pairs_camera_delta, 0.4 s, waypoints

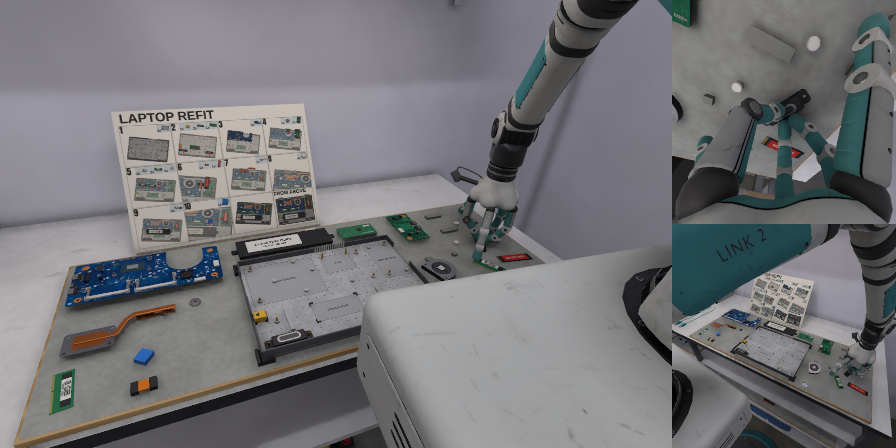R 345 25 889, -5 85 52, 99 11 -8, 10, tips 0 -12 145, 103 -34 137, 7 12 146, -7 12 146, -104 -34 136. Base. Camera 501, 5 -85 -52

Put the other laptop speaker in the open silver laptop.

position x=+1 y=-6 z=-4 grip=-10 thumb thumb_x=+0 thumb_y=+6 thumb_z=-3 index index_x=-8 index_y=+2 index_z=+5 middle middle_x=-3 middle_y=-6 middle_z=-3 ring ring_x=+2 ring_y=-5 ring_z=-3 little little_x=+11 little_y=+3 little_z=+6 | base forward=+0 left=+0 turn_left=+0.0
